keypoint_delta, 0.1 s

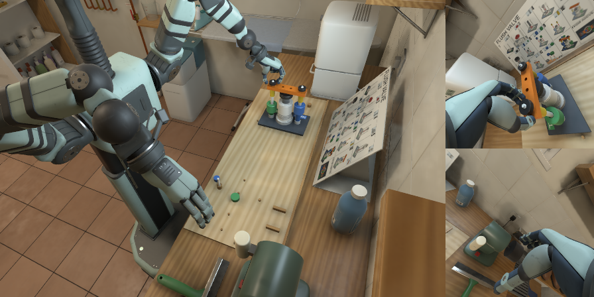R -109 465 279, 0 100 0, 82 0 -57, 81, tips 13 -10 103, 18 89 104, 3 90 105, -11 90 102. L 134 673 934, 0 100 0, -100 0 -3, 34, tips 13 -16 104, 20 -63 105, 5 -62 105, -8 -34 55. Base. Camera 883, -7 75 66, 100 9 0

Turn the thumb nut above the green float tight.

R501501498 L502500499501499473497499524t500500500i500500500m500500500r500500500 B500500500
